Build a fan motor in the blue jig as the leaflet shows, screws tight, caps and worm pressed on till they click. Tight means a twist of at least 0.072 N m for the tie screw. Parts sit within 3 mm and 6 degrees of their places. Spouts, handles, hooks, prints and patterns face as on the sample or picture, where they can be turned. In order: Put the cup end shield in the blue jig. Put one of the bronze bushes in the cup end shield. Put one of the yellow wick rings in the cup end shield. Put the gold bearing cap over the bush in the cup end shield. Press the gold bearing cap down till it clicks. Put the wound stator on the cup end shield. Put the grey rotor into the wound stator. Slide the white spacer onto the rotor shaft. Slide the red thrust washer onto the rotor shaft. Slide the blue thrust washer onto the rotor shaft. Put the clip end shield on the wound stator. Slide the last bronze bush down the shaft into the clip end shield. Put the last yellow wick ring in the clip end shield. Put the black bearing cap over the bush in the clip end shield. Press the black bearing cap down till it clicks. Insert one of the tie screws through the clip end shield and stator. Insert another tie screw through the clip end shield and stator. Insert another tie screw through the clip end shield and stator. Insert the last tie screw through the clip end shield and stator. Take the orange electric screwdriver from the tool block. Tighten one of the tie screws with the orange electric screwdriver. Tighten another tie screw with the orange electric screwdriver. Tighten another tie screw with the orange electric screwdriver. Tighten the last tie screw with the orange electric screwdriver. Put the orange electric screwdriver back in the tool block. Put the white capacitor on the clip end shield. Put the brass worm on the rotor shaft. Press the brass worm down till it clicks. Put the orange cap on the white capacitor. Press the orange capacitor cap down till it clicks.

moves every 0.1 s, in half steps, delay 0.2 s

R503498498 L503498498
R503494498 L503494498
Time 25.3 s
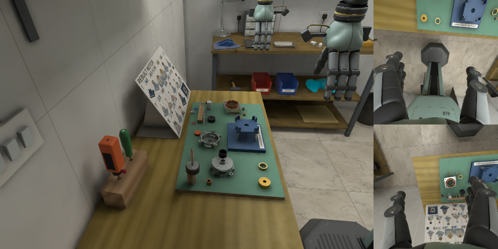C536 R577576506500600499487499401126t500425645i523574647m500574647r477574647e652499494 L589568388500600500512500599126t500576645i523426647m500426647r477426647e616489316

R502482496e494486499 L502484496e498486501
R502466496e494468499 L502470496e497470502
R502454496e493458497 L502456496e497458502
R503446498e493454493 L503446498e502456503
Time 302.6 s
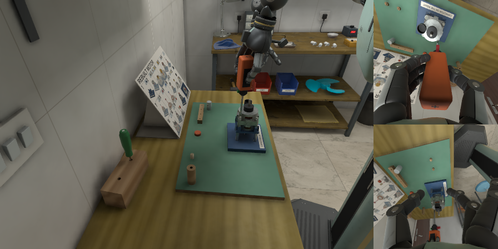C536 R568595491492595470597500474045t500467645i523602629m500530647r477602629e636511550 L546580427477597500511502401036t500529644i523481646m500476646r477476646e550479362

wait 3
L502500499
L503502498
L503504498
L503504498
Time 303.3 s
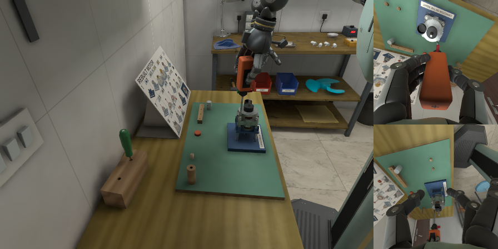C536 R568595491492595470597500474045t500467645i523602629m500530647r477602629e636511550 L546580427477597500511502401036t500529644i523481646m500476646r477476646e550479362

L502504499
L502504499
hold
hold
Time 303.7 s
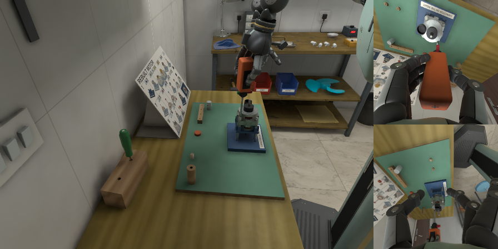C536 R568595491492595470597500474045t500467645i523602629m500530647r477602629e636510550 L546581427477597500511503401036t500529644i523481646m500476646r477476646e549479363

hold
hold
hold
L502504496
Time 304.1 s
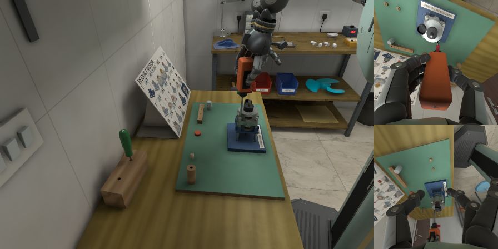C536 R568595491492595470597500474045t500467645i523602629m500530647r477602629e636511550 L546581428477597500511502401036t500529644i523481646m500476646r477476646e549479363

L502506496
hold
hold
L500506497
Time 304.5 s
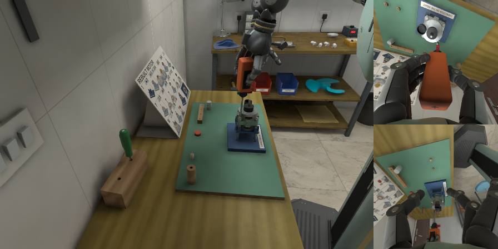C536 R568595491492595470597500474045t500467645i523602629m500530647r477602629e636511550 L546581427476597500511503401036t500529644i523481646m500476646r477476646e549479363

hold
hold
hold
L502506496
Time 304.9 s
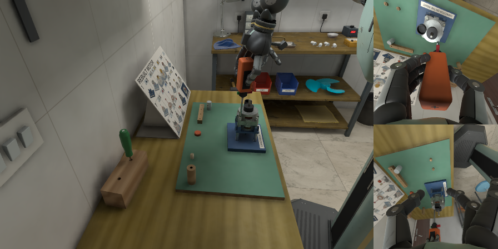C536 R568595491492595470597500474045t500467645i523602629m500530647r477602629e636511550 L546581428476597500511502401036t500529644i523481646m500476646r477476646e549479363

hold
hold
hold
L500506497
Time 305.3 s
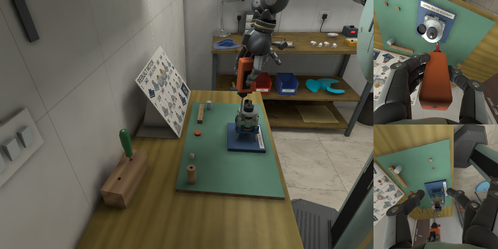C536 R568595491492595470597500474045t500467645i523602629m500530647r477602629e636511550 L546581427476597500511503401036t500529644i523481646m500476646r477476646e549480363

hold
hold
hold
L503508498
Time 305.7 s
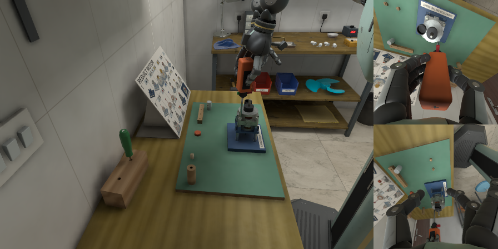C536 R568595491492595470597500474045t500467645i523602629m500530647r477602629e636511550 L546582428476597500511502401036t500529644i523481646m500476646r477476646e549480363

hold
hold
hold
hold
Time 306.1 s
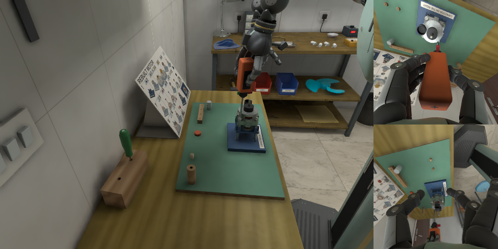C536 R568595491492595470597500474045t500467645i523602629m500530647r477602629e636511550 L546582428476597500511502401036t500529644i523481646m500476646r477476646e549480363

hold
hold
hold
hold
